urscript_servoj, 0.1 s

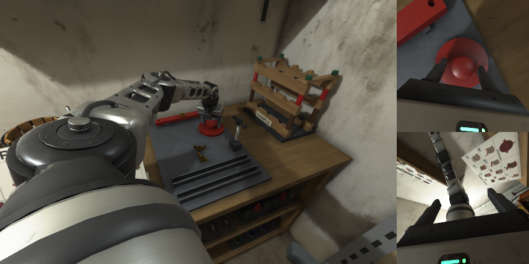R joints -11 11 -28 141 -90 72 66, 169 60 273, -25 96 11, -50 -3 -86, 110. L joints 74 59 -98 41 -84 53 18, 513 612 47, 24 17 -96, 57 -82 0, 72. Torso joints 477. Base. Head 57 38. Camera 87 73 523, 43 66 -61, 84 -54 0
servoj([-0.1859, 0.1941, -0.4815, 2.4560, -1.5688, 1.2499, 1.1462]) # right
rq_move(0) # right
servoj([1.2976, 1.0312, -1.7133, 0.7142, -1.4674, 0.9319, 0.3101]) # left
rq_move(89) # left
set_torso([0.477])
set_base([0.000, 0.000, 0.0000])
set_head([0.9989, 0.6610])

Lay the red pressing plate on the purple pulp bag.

servoj([1.2858, 1.0213, -1.7097, 0.6981, -1.4603, 0.9233, 0.3024]) # left
